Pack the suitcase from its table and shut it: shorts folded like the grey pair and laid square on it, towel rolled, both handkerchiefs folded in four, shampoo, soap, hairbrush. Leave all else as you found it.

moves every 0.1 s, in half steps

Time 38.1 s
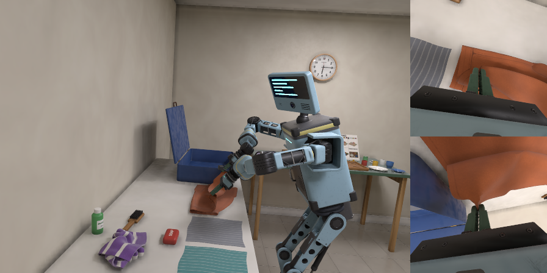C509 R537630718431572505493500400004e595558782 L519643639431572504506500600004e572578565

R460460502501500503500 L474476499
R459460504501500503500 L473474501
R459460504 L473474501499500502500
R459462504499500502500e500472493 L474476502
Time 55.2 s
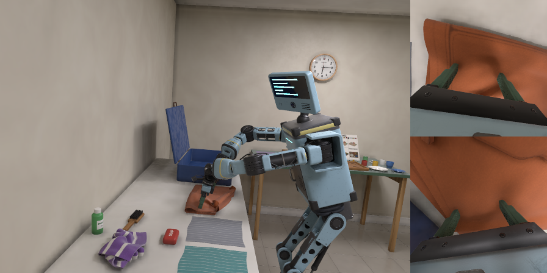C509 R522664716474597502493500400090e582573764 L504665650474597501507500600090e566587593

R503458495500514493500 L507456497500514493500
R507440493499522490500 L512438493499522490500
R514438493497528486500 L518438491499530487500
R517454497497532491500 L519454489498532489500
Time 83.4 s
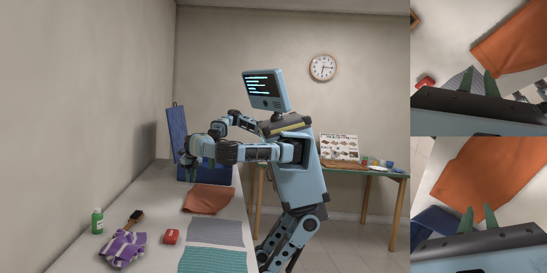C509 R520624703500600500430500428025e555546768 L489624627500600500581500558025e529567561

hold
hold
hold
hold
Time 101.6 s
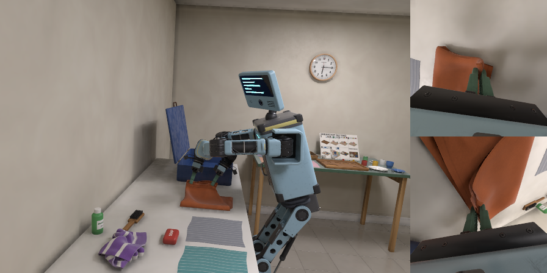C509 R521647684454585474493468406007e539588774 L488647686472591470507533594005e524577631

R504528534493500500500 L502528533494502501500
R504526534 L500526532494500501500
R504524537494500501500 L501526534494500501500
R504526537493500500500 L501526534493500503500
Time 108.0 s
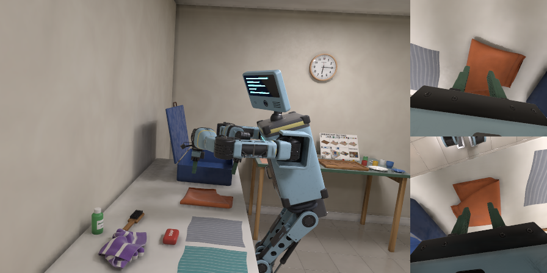C509 R551619664483598501492500400040e537567738 L493619657491600501508500600040e529567585

B492523499
B495516500
B497509500
hold
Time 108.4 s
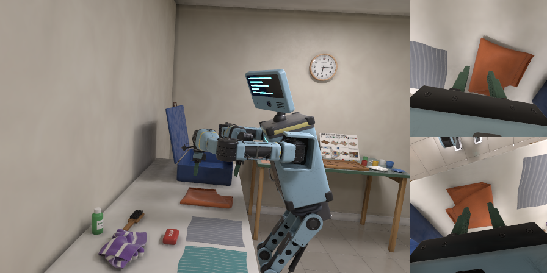C509 R553619656483598502491500400040e539567730 L495619649491600501508500600040e531567577

hold
hold
hold
hold
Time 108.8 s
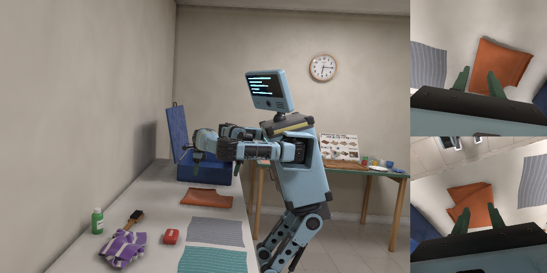C509 R553619657483598501491500400040e539567730 L495619650491600501508500600040e531567578

hold
hold
hold
R500500500500508500505 L498500499500508500505
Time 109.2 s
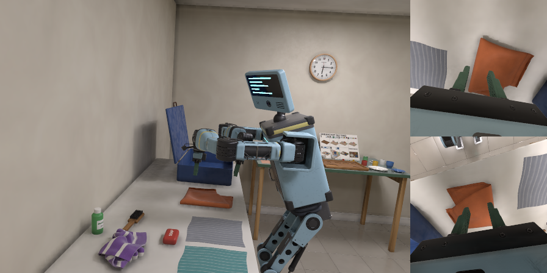C509 R553619657483598502491500400043e539567730 L495619649491600501509500600040e531567578

R498500499498518499500 L497500498500518500500
R497502501497526498500 L492500497498526499500
R496502502497532498500 L489502498498532499500
R497502501498536496500 L491502499498536499500
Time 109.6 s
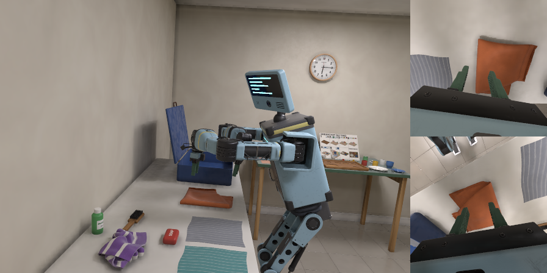C509 R552620657485599503470498405045e539568730 L493620649492600501530501595045e531568578

R498504499496538495500 L492502497498538499500
R496504499495538497500 L492502497499538497500
R494504501497538498500 L491502499499538497500
R496506499497536498500 L491502499498538499500
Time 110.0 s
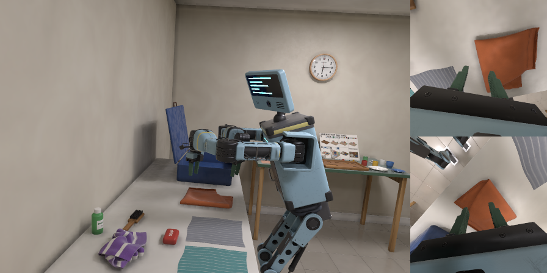C509 R551620657488599504444497417045e539569730 L492620648495600502556501583045e531568578

R497506498497536498500 L492504497498536499500e500494500
R497506498497538498500 L492504497498536499500
R497506498497536498500 L492504497498536499500
R496506499497536498500 L494504498498536499500
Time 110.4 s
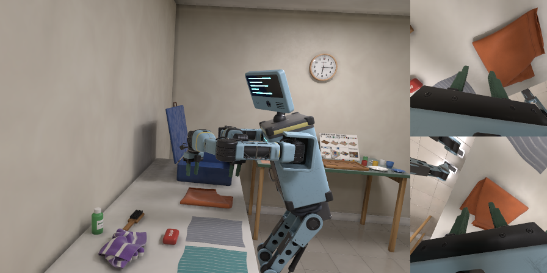C509 R551622657491600504423496436045e539572730 L490621648496600502577502564045e530568579

R496508499496536495500 L494506498498538499500
R497508498496536495500 L493506500498538499500
R497508498497536498500 L493506500498536499500
R497508498497536498500 L496504499498536499500
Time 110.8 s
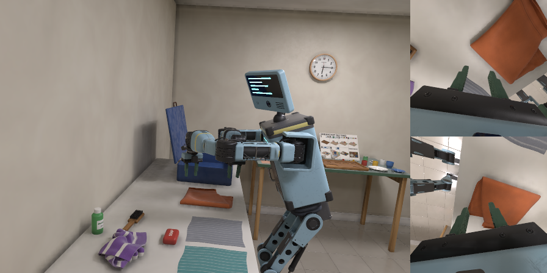C509 R550624656495600504408497460045e539574730 L488622648498600501592502540045e530569580

R497510498497538498500 L496506499498538499500
R497510498497538498500 L496506499500536500500
R494510498497536498500 L496506499498536499500e499496504
R494508498495536497500 L497506498498538499500
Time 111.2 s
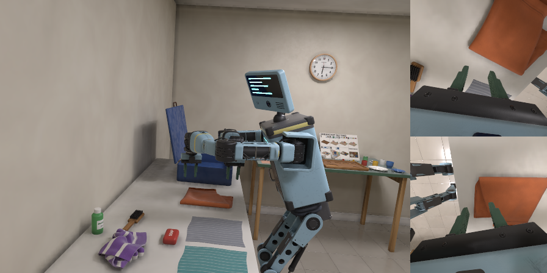C509 R549626656498600502401498488045e540577731 L488623648499600501599501512045e530569581

R495508497495536497500 L497506501498538499500
R495510497498538499500 L496508499500536500500
R495510497499538502500 L497508501499536502500
R492510497499536504500 L497508501499536504500
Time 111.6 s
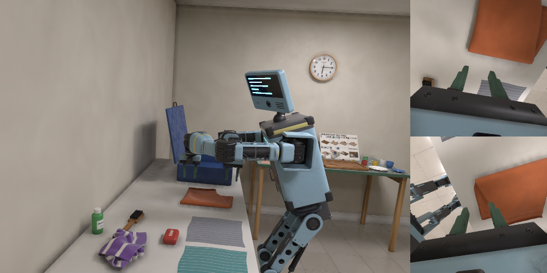C509 R547628655498600500401498516045e540579731 L487625647499600500599501484045e530570582

R492510497498536506500 L496510502500536507500
R492512497500536507500 L496512499500536507500
R493514496500536507500e500500493 L497512501500536507500e503500492
R492514494500536507500 L496514502500536507500e503498492
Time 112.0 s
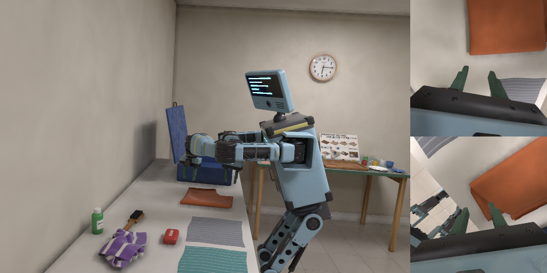C509 R546630654494600501408494540045e540580730 L486627648494600501592506461045e530571581

R492514494500536507500 L496514502500538507500
R493516496500536507500 L496518502500536507500
R492516494500536507500 L495516504502536508500
R492516494500536507500 L498518503502536508500
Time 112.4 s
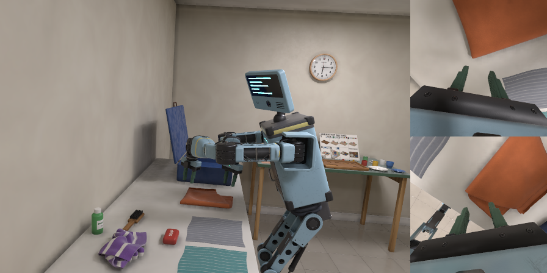C509 R544634653489599504426489566045e540582728 L485631649488599504574511434045e530572579

R492516494500536507500 L498520503500536507500
R492518494500536507500 L498522503500536507500
R492520494500536507500 L497522505500536507500
R492520494500536507500 L497522505500536507500
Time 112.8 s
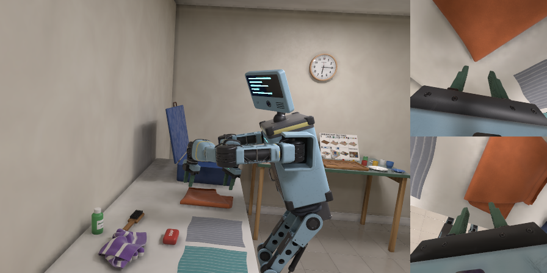C509 R542638652485599507447486584045e541585725 L485636650484599507553515416045e531575578

R492520494500536507500 L498524506500536507500e502506494
R493520493500536507500 L498524506500536507500
R492520494502536508500 L498522506500536507500
R493520493500536507500e499490480 L501526506500536507500
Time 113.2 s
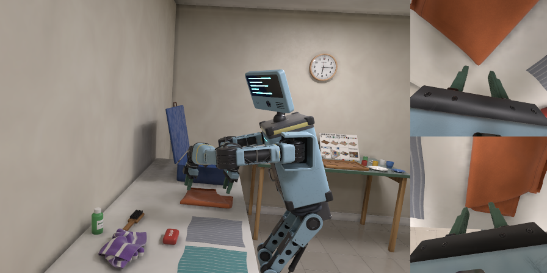C509 R540642650482598512474483595045e541588721 L484641651482598512526516405045e531577577

R493522493500536507500e497484479 L498526506500536507500
R492520494500536507500e502500479 L498526506502536508500
R493522493500536507500e505516482 L500528507501536506500
R494518494500530507500e504514483 L499520504501530506500
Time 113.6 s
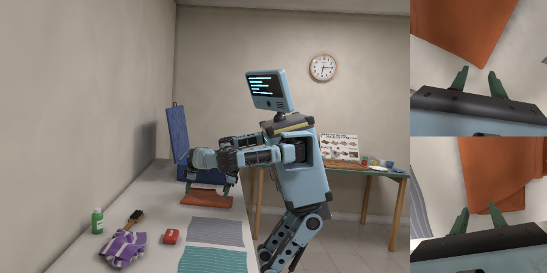C509 R539647649481597517501482598045e541588716 L484647652481597517499517402045e532580576

R496514495499520504500 L501514503499520504500
L502508501501510503500
R500500500500502500500 L501502503
R500500500
hold
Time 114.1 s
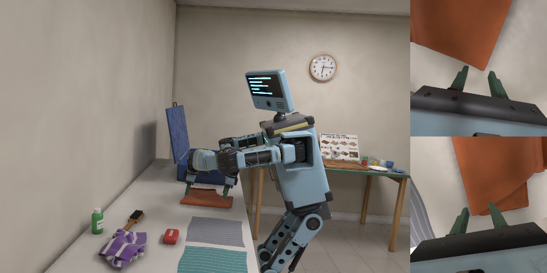C509 R538648648481596519508483598045e542589715 L484648653481596519492518402045e532581576

R500502500
R500508500 L500508500
R500518500 L500518500
R501530498 L498532499
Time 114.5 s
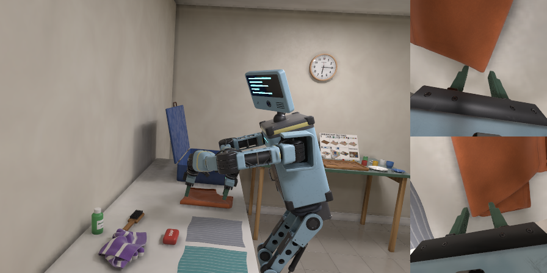C509 R538650648481596519508483598045e542590715 L484650653481596519492518402045e532582576

R502538497 L497538501
R502542494 L499542502
R501540496 L499540502
R501532498 L499532502
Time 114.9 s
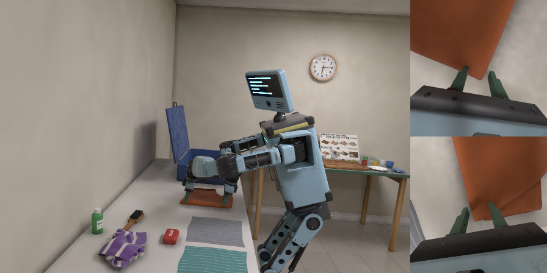C509 R538660647481596519508483598045e543595713 L484660653481596519492518402045e533587578

R501524498 L500522500
L500512500
hold
R500500500
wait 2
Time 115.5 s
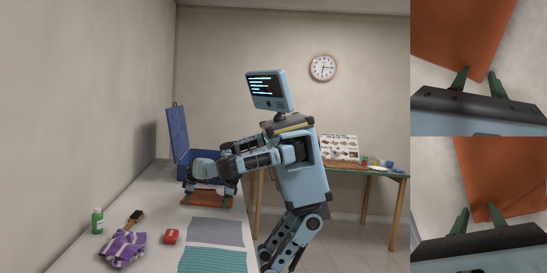C509 R539662647481596519508483598045e544596713 L484662653481596519492518402045e533589578

R500504500 L498504499
R500508500 L498508499
R500510500 L500510500
R500510500 L500510500
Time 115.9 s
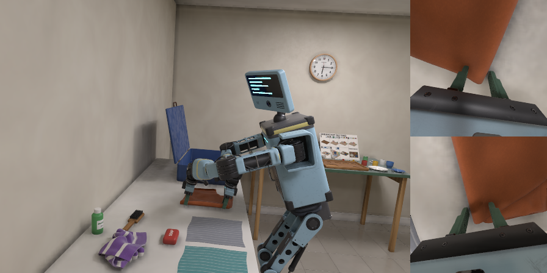C509 R539663647481596519508483598045e544597713 L484663653481596519492518402045e533590579

R500510500 L500510500
R500510500 L500510500
hold
hold
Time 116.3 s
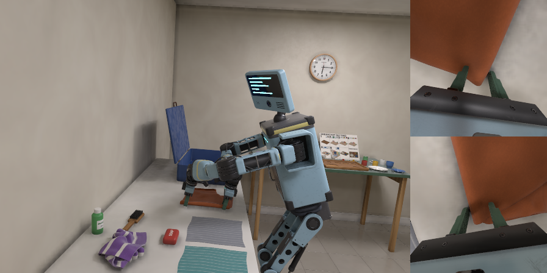C509 R539664647481596518508483598045e545598713 L484665653480596519492518402045e534590579

R501506503503500499483 L502504501500500500483
L501504503503500499500
R501506506504500501500 L501504506
R500504507504500501500 L499502502503500499497
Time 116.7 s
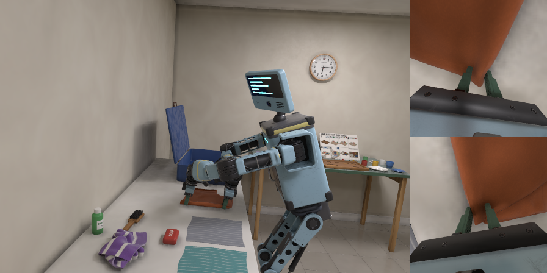C509 R539665647480596520508481598029e545598712 L484665654481596520492519402029e534591579

R500504507503500499500 L499502502
R500504507504500498500 L499504502503498499500
hold
L499502502500500500500
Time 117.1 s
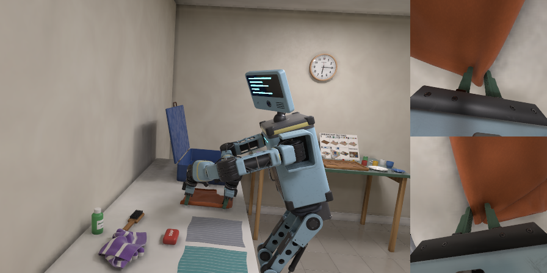C509 R539665648481596522507479598029e545597712 L484665654481596522493521403026e534591578

hold
hold
R499504504500500500490 L499502502500500500490
R500504507500500500490 L499502502500500500490
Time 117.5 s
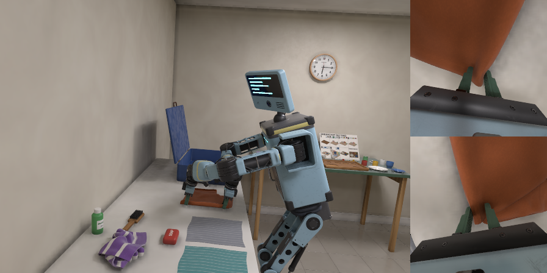C509 R539665648481596521507480598029e545597712 L484665654481596522492521403023e534591579

R500504507502500501490 L499504504500500500490
R501506506500500500490 L499504504500500500491
R499506504501502498490 L499504504500500500492
R499506504501502498493 L499508502498500499495
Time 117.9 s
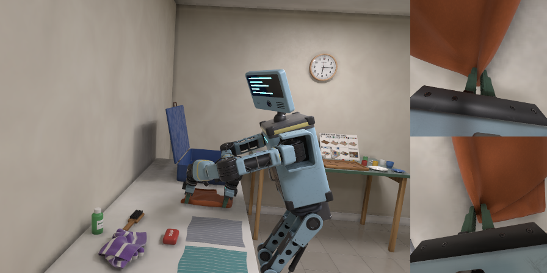C509 R539664649481596522508479597013e544597712 L484664655481596523492521403010e534591579

R499506504500500500493 L499508502498500499495
R499508504498500499494
R501508503498500499494
R501508503501500498494
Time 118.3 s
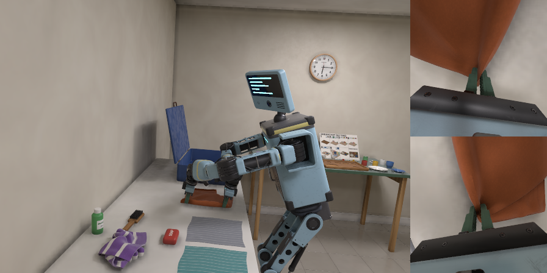C509 R539664649480596521508480598012e544597713 L484664655481596522492521403008e534591579

hold
hold
R502492508498500499500 L499494504499500502500e495488504
R502474516 L499476509497500501500
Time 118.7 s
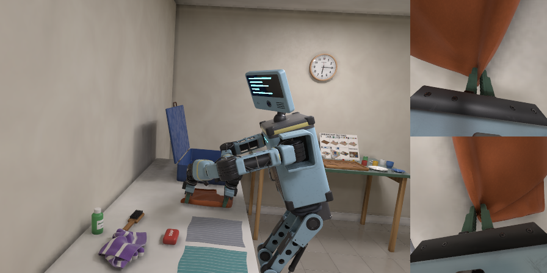C509 R539663649481596522507479598011e544597713 L484663655481596522492521403007e533590579

R501452520496502499500 L498454513496500499500
R502436523 L499434519496500502500
R502428523496500499500 L501424520496500502500
R502428523494500501500e488458535 L501426520494500501500
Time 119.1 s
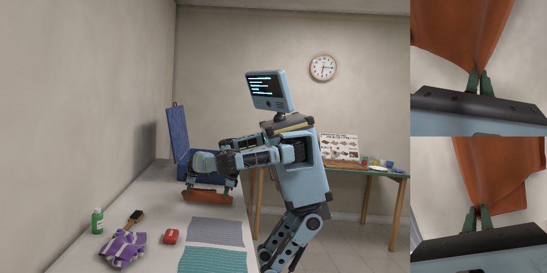C509 R539651654481596519508483598011e542591720 L484651659480596519492518402007e531583581

R502428523494500501500e488438533 L500426524493500500500
R502428523494500498500e489434531 L501428527493500500500
R503426521494500498500 L501426527494500501500
R503430521493500500500 L502430526494500498500
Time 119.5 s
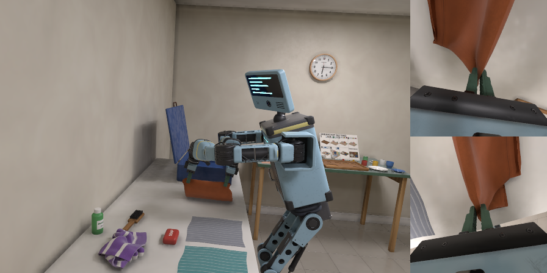C509 R540635659480597514508487599011e540578728 L485635664480597514492513401007e529574587

R500428522494500501500e499438533 L500426522493500500500
R502428523496500499500e501428534 L501428517493498500500
R503426524494494498500e506444538 L502428511493494500500
R505426525491490499500 L503426507493492500500
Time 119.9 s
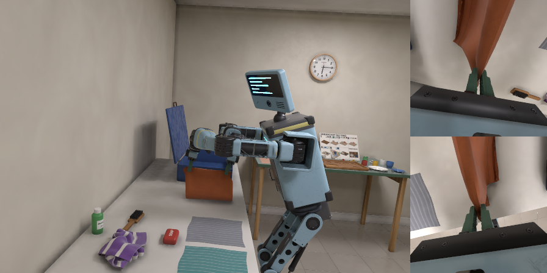C509 R540619664480598509506492600011e540566736 L485619668480598508494507400007e529565593

R505424525493490500500 L503422507494490501500e502448523
R506424523493490500500 L504424505493488500500
R506428523493488500500 L506430502493488500500
R505436525496486499500 L507436500493488500500
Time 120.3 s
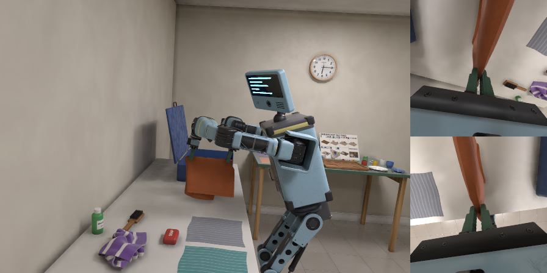C509 R541602670479598501498498600011e543558745 L486602669479598502502502400007e530555597

R502444526498484499500 L505444496496482499500
R500452524500480500500e518464534 L506452494500478500500
R499458526502476501500e523454537 L507458486502476501500
R498460525502474501500e521466533 L507460478502474501500
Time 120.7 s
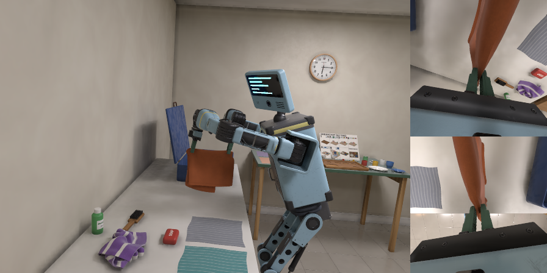C509 R541592675479598498485499599011e547551753 L487592668479598498515501401007e531549599

R495462526503474499500e517482528 L508462474502474501500
R493464524503474499500 L511466473503474499500
R493468524503474502500 L511466469503472499500
R494472523503474502500 L511474469502474501500
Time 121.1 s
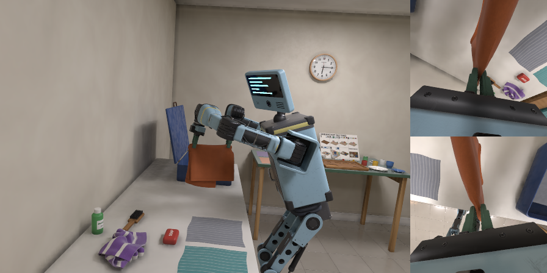C509 R540584681479598495463497593011e550548759 L490584661479598496537504407007e532545594

R493474522503474502500 L513474470502474501500
R492476519504474501500 L512476475503474502500
R489478519504474501500e515486520 L512478475503474502500e506480480
R488480518503474502500e520478523 L512480475502474501500
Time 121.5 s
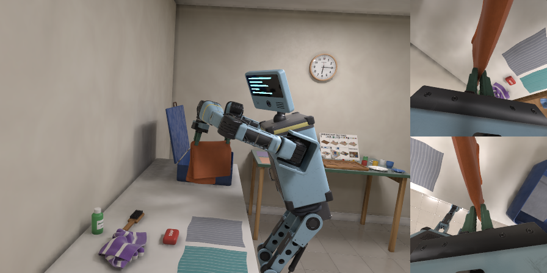C509 R538578685479598494445494583011e553546763 L492578655479598494554506416007e533542589

R487480515502474504500e518482519 L514480476503474502500
R484482516502476504500e510498514 L516482477502474504500
R483482515503476502500e507502512 L516482477502472504500
R482486517503474502500 L516486477502472501500e512478479
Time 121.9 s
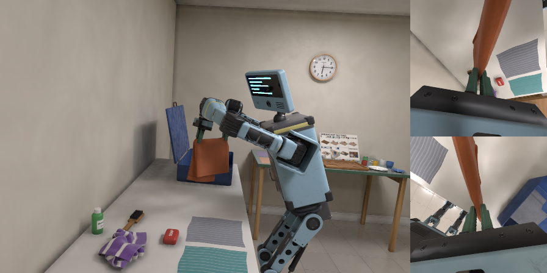C509 R535575689479597492430491571011e556545766 L496575650478597492570510429007e535539584

R481484514502474504500 L517484478503474502500e514470478
R482488512502474504500 L520486477502474504500e513476480
R479488510505474503500 L519488479501474503500e512482482
R477490509505474503500 L518492481501474503500
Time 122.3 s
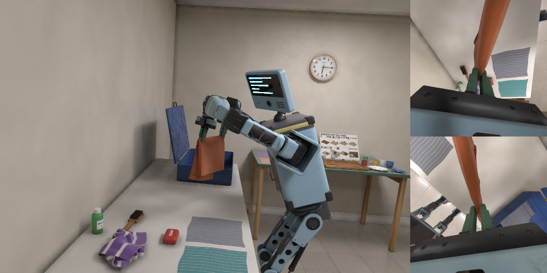C509 R531572691478597489418488555011e557546768 L500572646478597490582513444007e538534579

R477490506502476504500 L517490482502472504500
R478492504502476504500 L518490483502472504500e513478487
R478494504502474504500 L520492485501474503500e518468491
R476492503501474506500 L520492485501474503500e516474491
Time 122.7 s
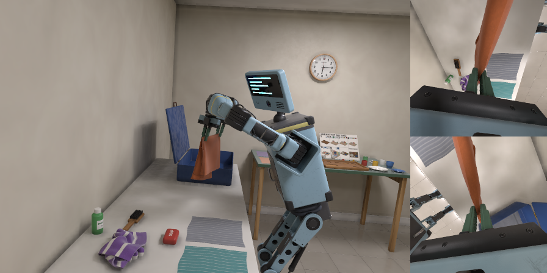C509 R526570692478597487409484538010e556547768 L504569642477597487591516462007e541529576

R473494504501476506500 L521496487501474503500e510486492
R473494504502474504500 L521494487499474504500e509488494
R472496503502474504500 L521496487499474504500e509488494
R473494504501476506500 L519494489501474503500
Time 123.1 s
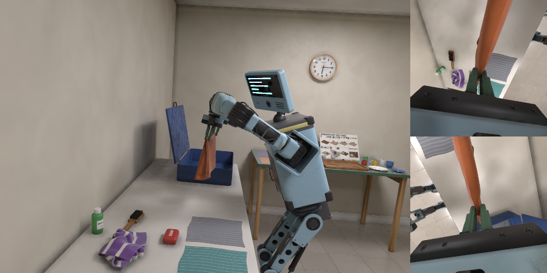C509 R519569693478596483404481519010e556549767 L509569639477596483596519481007e543526575

R479498503501480503500 L518496491501478503500
R483500503501486503500 L513498494499484502500
L506500494
R496498502 L502500497500498500500
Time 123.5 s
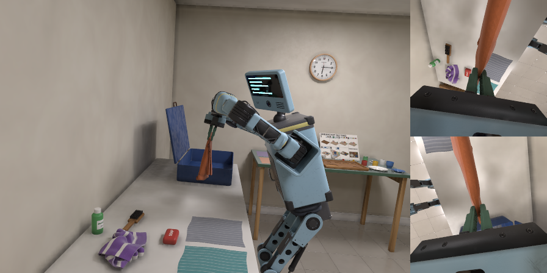C509 R516568693478596481403479508010e555550767 L511568638478596481597521492007e544525574

R499498502500500500500
hold
hold
hold
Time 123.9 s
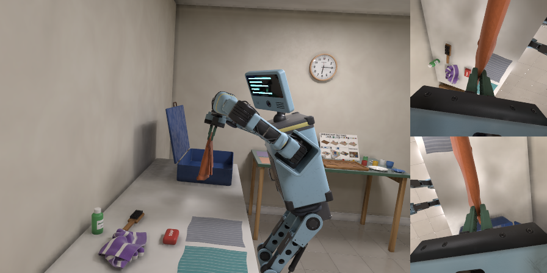C509 R516568693478596480403479507010e555550767 L512568638478596482597521492007e544525574

hold
B500499500
B500497500
B501494500
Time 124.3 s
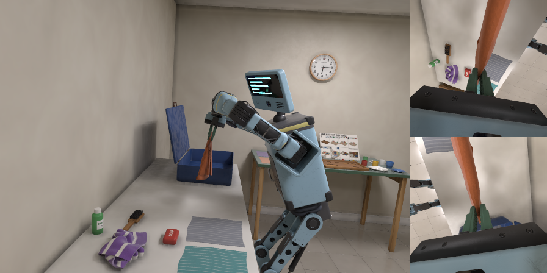C509 R516568693478596480403479507010e555550768 L512568639478596482597521492007e544525574

B501492500
B501489500
R501500503 B501486500
B502484500
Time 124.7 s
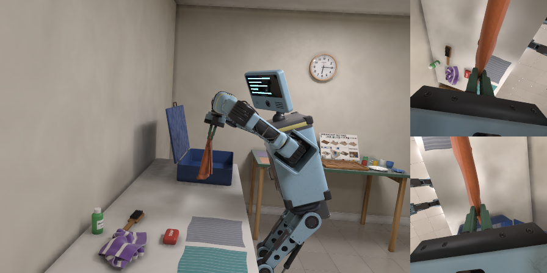C509 R516568698478596480403479507010e555550772 L512568643478596482597521492007e544525579

B502481500
B502479500
B502476500
B502475500
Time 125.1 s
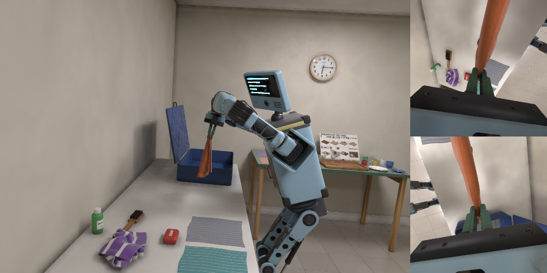C509 R515568707478596480403479507010e555550782 L511568652478596482597521492007e543525588

B503473500
B503470500
B503468500
B503467499
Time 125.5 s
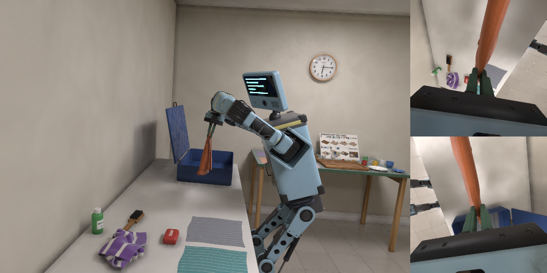C509 R515568720478596480402479507010e555550794 L511568665478596482597521492007e543525601

B504466499
B504464500
B504463500
B503462500
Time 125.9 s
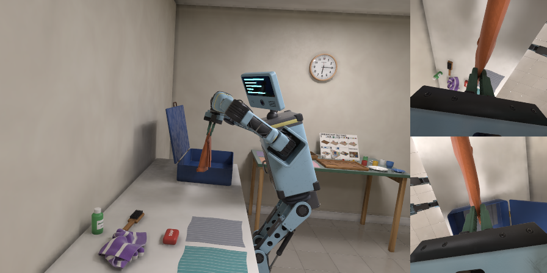C509 R515568736478596480403479508010e554550810 L511568681478596482597521492007e543525617

B503461500
B504461500
L498500499 B504461500
B504461500
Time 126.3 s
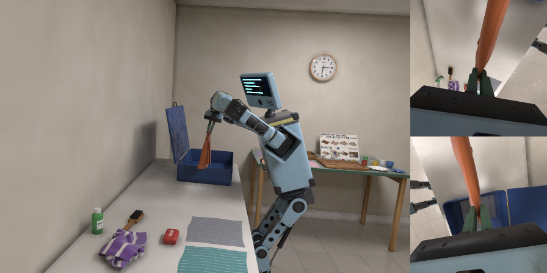C509 R515568753478596480403479508010e554550828 L510568699478596482597521492007e542525634

B504461500
B504461500
B504461500
B504461500
